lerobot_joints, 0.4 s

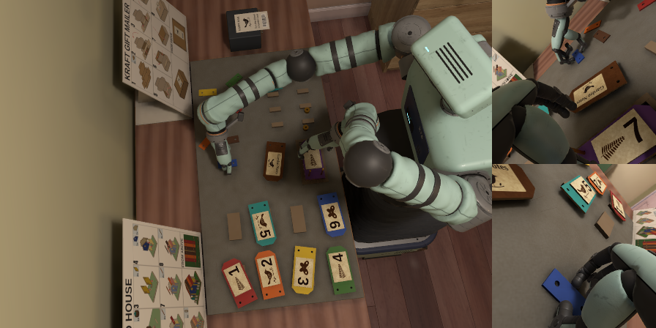R joints 78 22 -43 41 118 -90 -43, 627 -47 11, 0 1 -100, -3 100 1, 11, tips 15 22 91, 15 54 92, 5 38 54. L joints 138 22 -108 128 -131 84 -61, 362 -23 100, 2 2 -100, -99 -10 -2, 70, tips 12 2 104, 17 -81 105, 3 -81 105. Torso joints 194. Base. Camera 561 431 1248, 1 -36 -93, -99 11 -5
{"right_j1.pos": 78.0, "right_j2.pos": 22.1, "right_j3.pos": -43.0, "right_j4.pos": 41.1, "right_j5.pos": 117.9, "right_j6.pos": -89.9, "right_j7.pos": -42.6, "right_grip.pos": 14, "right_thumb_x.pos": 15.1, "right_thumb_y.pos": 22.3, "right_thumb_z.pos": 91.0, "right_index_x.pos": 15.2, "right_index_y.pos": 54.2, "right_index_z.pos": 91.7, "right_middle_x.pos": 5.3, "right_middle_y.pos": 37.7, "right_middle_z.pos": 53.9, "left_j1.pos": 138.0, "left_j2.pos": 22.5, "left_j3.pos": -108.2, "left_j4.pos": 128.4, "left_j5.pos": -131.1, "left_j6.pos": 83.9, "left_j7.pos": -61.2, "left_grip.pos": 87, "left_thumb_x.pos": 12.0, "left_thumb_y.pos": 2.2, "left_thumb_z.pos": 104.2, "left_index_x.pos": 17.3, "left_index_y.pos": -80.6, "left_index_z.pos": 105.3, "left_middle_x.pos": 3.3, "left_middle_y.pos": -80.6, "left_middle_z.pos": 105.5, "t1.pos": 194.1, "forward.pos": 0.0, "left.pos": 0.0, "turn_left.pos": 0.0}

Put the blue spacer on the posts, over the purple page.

{"right_j1.pos": 78.0, "right_j2.pos": 22.0, "right_j3.pos": -43.0, "right_j4.pos": 41.1, "right_j5.pos": 117.8, "right_j6.pos": -89.9, "right_j7.pos": -42.7, "right_grip.pos": 0, "right_thumb_x.pos": 15.3, "right_thumb_y.pos": 26.2, "right_thumb_z.pos": 89.1, "right_index_x.pos": 15.9, "right_index_y.pos": 49.1, "right_index_z.pos": 89.2, "right_middle_x.pos": 5.3, "right_middle_y.pos": 37.8, "right_middle_z.pos": 54.7, "left_j1.pos": 137.0, "left_j2.pos": 20.7, "left_j3.pos": -106.5, "left_j4.pos": 123.7, "left_j5.pos": -119.2, "left_j6.pos": 95.7, "left_j7.pos": -51.1, "left_grip.pos": 87, "left_thumb_x.pos": 13.0, "left_thumb_y.pos": 2.2, "left_thumb_z.pos": 104.2, "left_index_x.pos": 17.2, "left_index_y.pos": -80.9, "left_index_z.pos": 105.2, "left_middle_x.pos": 3.3, "left_middle_y.pos": -80.8, "left_middle_z.pos": 105.4, "t1.pos": 194.0, "forward.pos": 0.1, "left.pos": 0.1, "turn_left.pos": 0.0}
